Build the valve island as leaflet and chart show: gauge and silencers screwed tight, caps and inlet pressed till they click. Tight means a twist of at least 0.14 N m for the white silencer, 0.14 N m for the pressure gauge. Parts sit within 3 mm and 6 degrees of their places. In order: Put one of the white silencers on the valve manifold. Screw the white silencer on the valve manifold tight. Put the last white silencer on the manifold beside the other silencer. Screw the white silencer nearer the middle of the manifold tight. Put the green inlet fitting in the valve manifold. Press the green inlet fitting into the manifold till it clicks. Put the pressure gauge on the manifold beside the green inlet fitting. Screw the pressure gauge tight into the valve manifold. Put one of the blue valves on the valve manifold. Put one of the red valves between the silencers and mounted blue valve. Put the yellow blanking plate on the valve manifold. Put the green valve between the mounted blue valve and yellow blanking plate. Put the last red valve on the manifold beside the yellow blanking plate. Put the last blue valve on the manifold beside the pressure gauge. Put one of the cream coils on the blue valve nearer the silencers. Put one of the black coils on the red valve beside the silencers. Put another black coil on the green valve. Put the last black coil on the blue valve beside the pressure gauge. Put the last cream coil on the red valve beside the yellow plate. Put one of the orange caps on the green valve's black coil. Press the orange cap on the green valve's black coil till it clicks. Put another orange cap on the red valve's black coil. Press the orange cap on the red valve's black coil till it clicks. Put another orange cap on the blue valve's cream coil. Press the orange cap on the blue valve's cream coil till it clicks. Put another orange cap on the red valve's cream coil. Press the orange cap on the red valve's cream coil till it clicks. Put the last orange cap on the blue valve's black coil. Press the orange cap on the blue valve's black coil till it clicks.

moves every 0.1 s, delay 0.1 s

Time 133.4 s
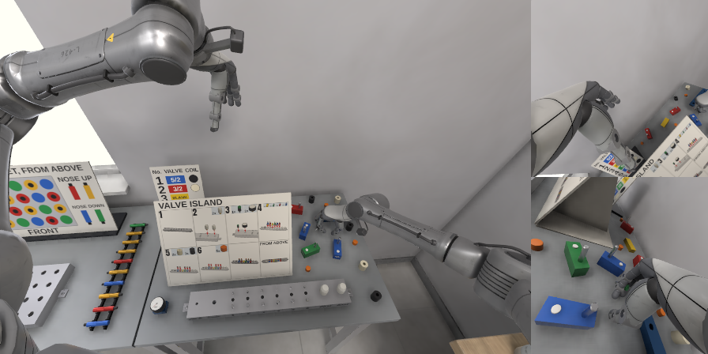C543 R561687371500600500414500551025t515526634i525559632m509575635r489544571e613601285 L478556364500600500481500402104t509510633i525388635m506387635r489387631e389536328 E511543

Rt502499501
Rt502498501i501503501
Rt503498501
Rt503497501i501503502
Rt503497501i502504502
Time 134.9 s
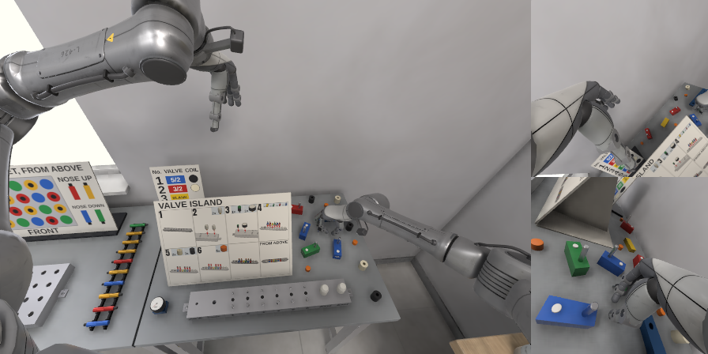C543 R561687371501600500414500551021t515526634i523550630m509578634r489544571e613601285 L478556364500600500481500402104t509510633i525388635m506387635r489387631e389536328 E511543

Ri500499499m501509501
Rm501506500
hold
hold
hold
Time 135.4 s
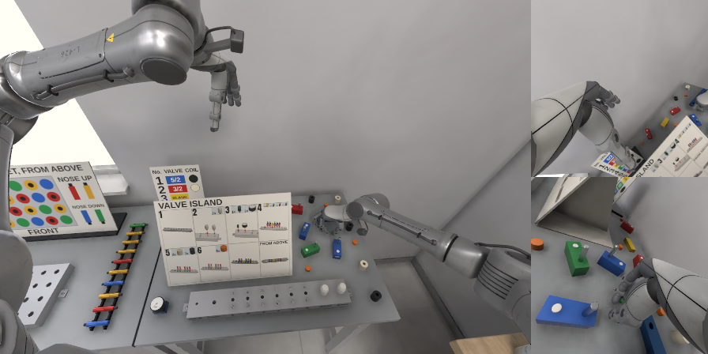C543 R562687371501600500414500551026t515526634i523548629m510588635r489544571e613601285 L478556364500600500481500402104t509510633i525388635m506387635r489387631e389536328 E511543

R499496499
R499491499
R500483499m499500500
R500477499m498501500
R500473498m497501501e509486503
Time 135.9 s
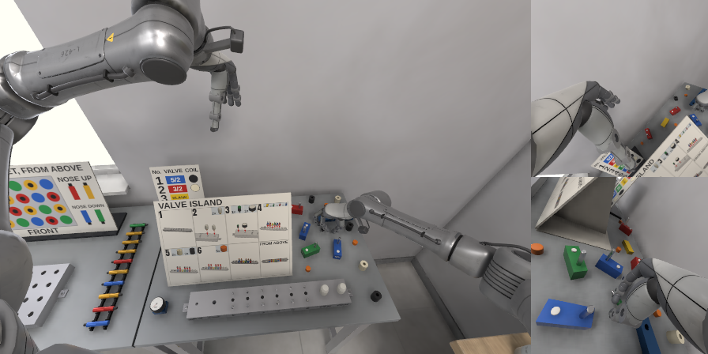C543 R561683371500600500414500551025t515528634i523548629m510589635r489544571e614600285 L478556364500600500481500402104t509510633i525388635m506387635r489387631e389536328 E511543

R500472499e509484503
R499475499
R499481499m499500500
R500489499
hold
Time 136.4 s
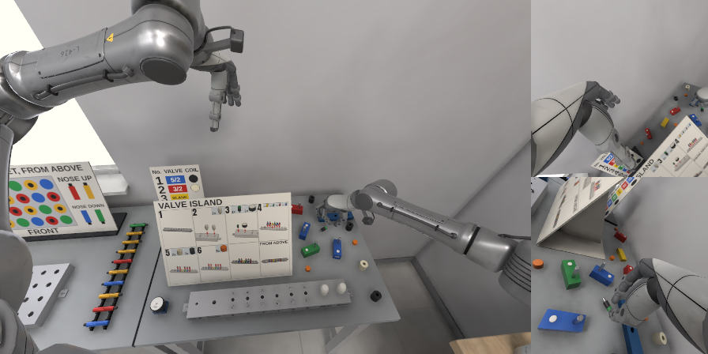C543 R561672371500600501414500551025t515528634i523548629m507590636r489544571e619593285 L477556364500600500481500402104t509510633i525388635m506387635r489387631e389536328 E511543

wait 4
R499499498
hold
hold
hold
Rt500499501i501503502m500499500
Rt498491502i501518508m499487495
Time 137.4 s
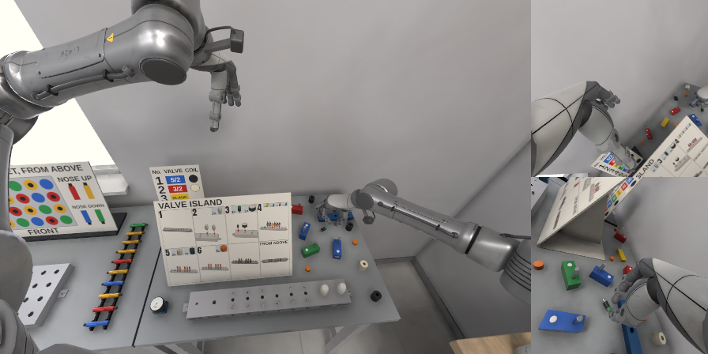C543 R561671371500600500414500551025t515528634i523548629m507590635r489544571e620593285 L478556364500600500481500402104t509510633i525388635m506387635r489387631e389536328 E511543

Rt496478502i500538510m499468478
Rt495470499i497550505m500461458
Rt496473498i494544498m501472456
Rt497481497i494528495
Ri495513496m501497488
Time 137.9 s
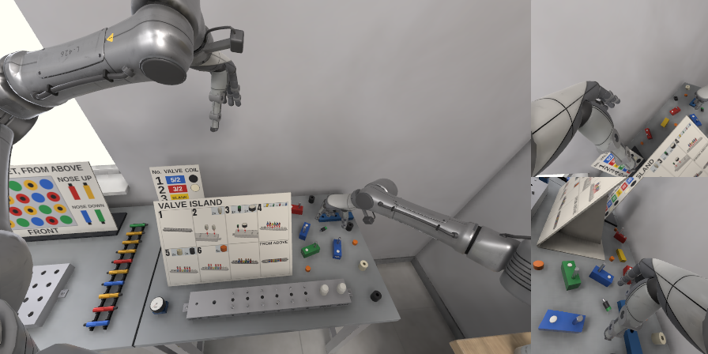C543 R561671371500600500414500551059t510499635i521600638m506549596r489544571e620593285 L477556364500600500481500402104t509510633i525388635m506387635r489387631e389536328 E511543

Rm500499494
Rm500500495
R500498500498502501500t500503501i499497501
R501499501495505504500t501507501i500494500
R502499503492508506500t502510501i500491500
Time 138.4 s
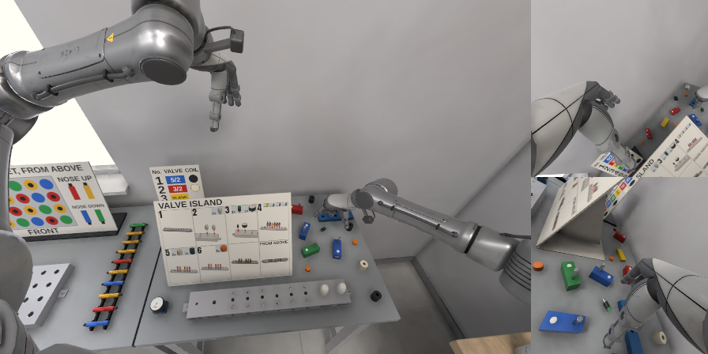C543 R561671371499600498415500552070t509491633i516608636m507547580r489544571e620593285 L477556364500600500481500402104t509510633i525388635m506387635r489387631e389536328 E511543

R503500504490510507500t502511500i500491499
R505500505489510507500t502509500i500491500
R505501506490510508500t502509500i500490500
R506501507490510509500t502509500i500489500
R507502507490511509500t502510500i500489500
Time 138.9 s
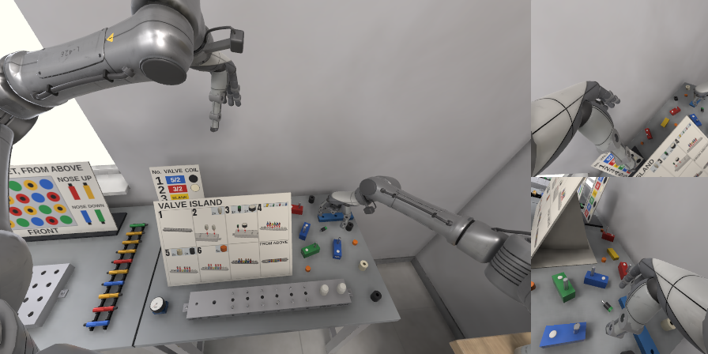C543 R563671373484597482425500566047t511507634i516592636m507547580r489544571e616594288 L478556364500600500481500402104t509510633i525388635m506387635r489387631e389536328 E511543

R506502507491510509500t502510500i500489500
R506503507491510509500t502510500i500489500
R506504506492510510500t502509500i500489500
R506506504492511510500t501507500i500493500
R505508503492511510500t501507500i500495500
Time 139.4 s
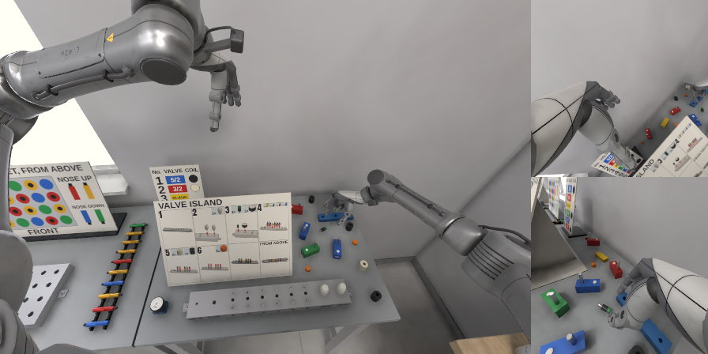C543 R565673377463589472438499579023t514521634i517575636m507547580r489544571e609597291 L477556364500600500481500402104t509510633i525388635m506387635r489387631e389536328 E511543

R503510502493510509500t502509500i500496500
R502510500495507507500t500504499i500492498m500500499
R501508498497504504500t500499500i500499500m500501500
R500505498499502502500t500500501i499500500
R500502498t500503500i500499500m500500501
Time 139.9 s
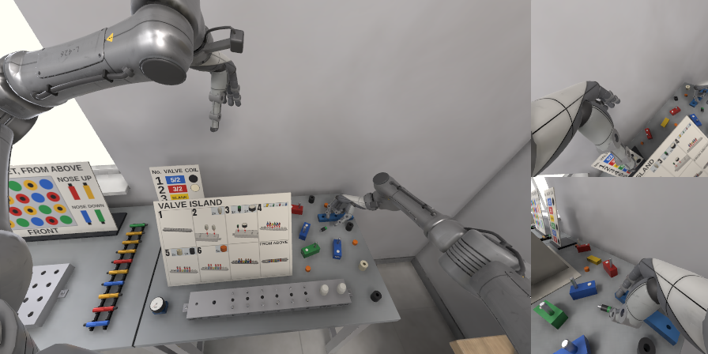C543 R566678378449580469449500586015t515527634i517569635m507547580r489544571e602600294 L477556364500600500481500402104t509510633i525388635m506387635r489387631e389536328 E511543

Rt501515496i502486496m500500498r500500498
Rt501502500i500500501m500499500r500500501
Ri499504501
Rm500500501
hold
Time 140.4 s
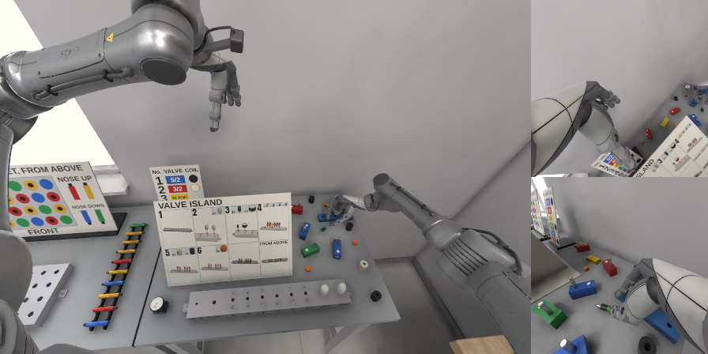C543 R566679378448580470449500586009t515532634i517569635m507546580r489544571e601601295 L477556364500600500481500402104t509510633i525388635m506387635r489387631e389536328 E511543

hold
hold
hold
R499497497
hold
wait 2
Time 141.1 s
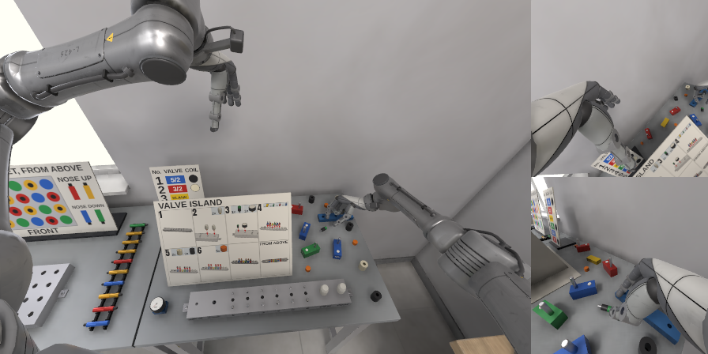C543 R566679378448580470449500586012t515531634i516570635m507547580r489544572e602601294 L477556364500600500481500402104t509510633i525388635m506387635r489387631e389536328 E511543

R497502496
R494506494
R491510493
R490511493500501500500
R491512493
R494512493
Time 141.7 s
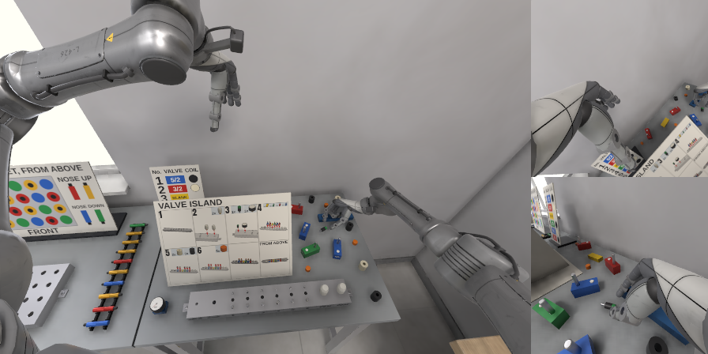C543 R563683376448580470450500586012t515531634i516570635m507547580r489544572e600603293 L477556364500600500481500402104t509510633i525388635m506387635r489387631e389536328 E511543

R496509495
R498506497
R499502498
R499502497500500500500
hold
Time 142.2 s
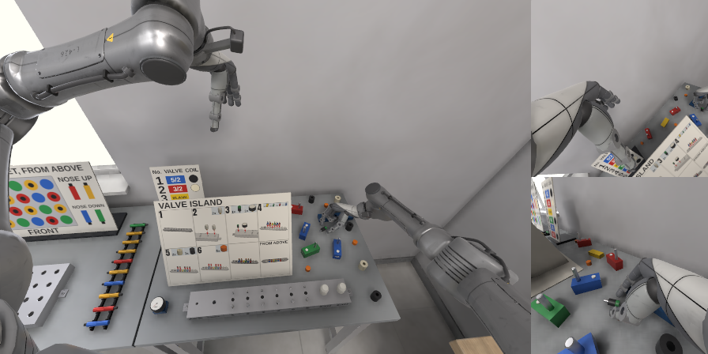C543 R561687376448580471450499587011t515531634i516570635m507547580r489543571e598605294 L478556364500600500481500402104t509510633i525388635m506387635r489387631e389536328 E511543

hold
Rt501503500i500499500
Rt501506500i500496500
hold
Rt501506500i500496500
Rt501505500i501495500
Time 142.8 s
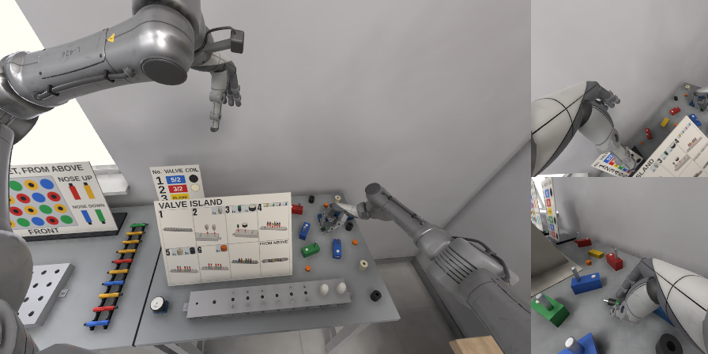C543 R561687376448581471450499587006t516535635i517567635m507547580r489543571e598606293 L478556364500600500481500402104t509510633i525388635m506387635r489387631e389537328 E511543

Rt501505500
Rt501505500i501495500
Rt500504499i500497499
Rt501510496i501490496m500500498r500501498
Rt501516494i502485494m500500496r500500497
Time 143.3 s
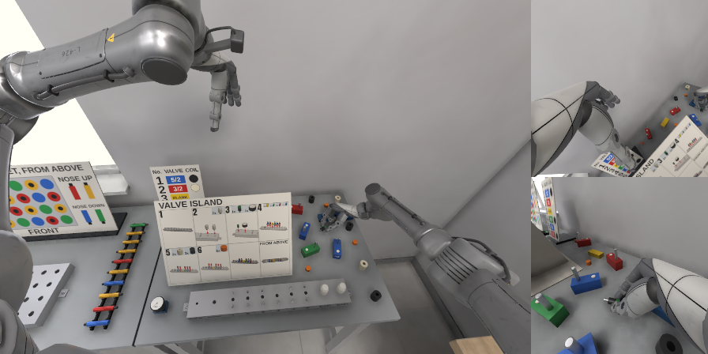C543 R561687376448581471450499587000t517539635i517563636m507547580r489543571e598606293 L478556364500600500481500402104t509510633i525388635m506387635r489387631e389537328 E511543

Rt502517494i503484494r500500497
Rt501510497i502490497m500500497r500500497
Rt500506498i501495498m500500497r500500497
Rt500506498m500500497
Rt500506498r500501498
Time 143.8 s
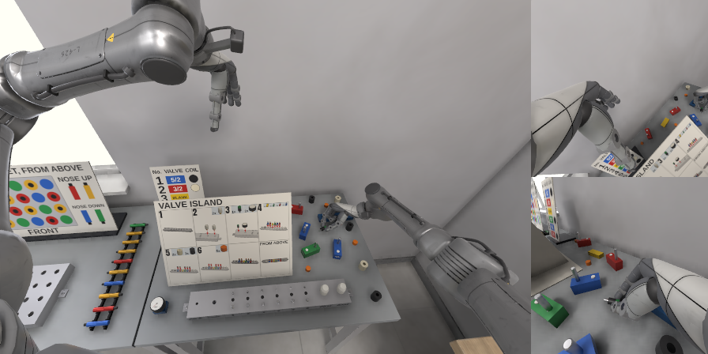C543 R561687376448581471450499587000t517540634i518562635m507547575r489544567e598605293 L478556364500600500481500402104t509510633i525388635m506387635r489387631e389536328 E511543

hold
R500500496
R500498496
R500496496
R500492497
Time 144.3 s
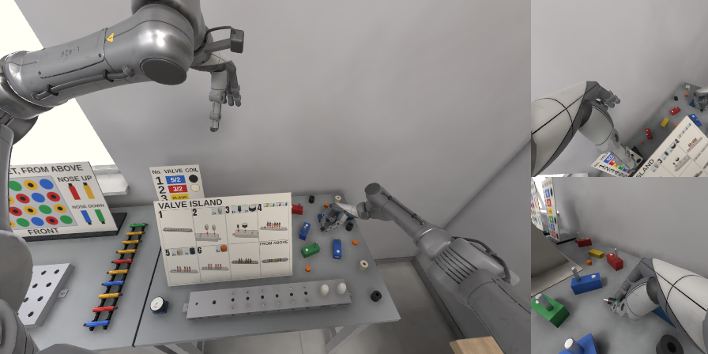C543 R561687375448580471450499587000t517539634i517562635m507547573r489545565e598606293 L478556364500600500481500402104t509510633i525388635m506387635r489387631e389536328 E511543

R500488497e508494501
R500487498m500500499
R501488498m500500498r500500499
R499492498r500501498
Rm500501498
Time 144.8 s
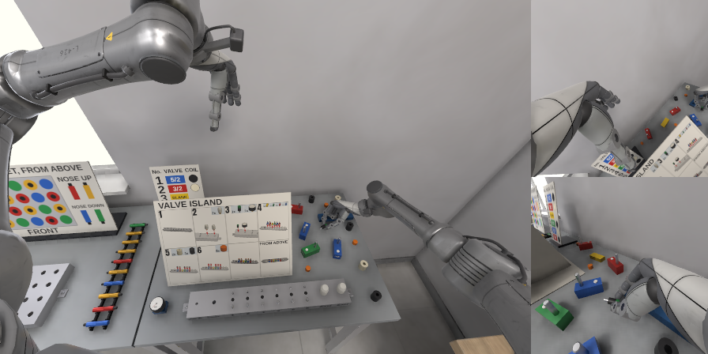C543 R561682375448580470450500587000t517539634i517562635m507547572r489545565e603603291 L477556364500600500481500402104t509510633i525388635m506387635r489387631e389536328 E511543

hold
hold
R500493498500499500500
R500487498501497498500
R499476498504492494500
R496465496507487490500
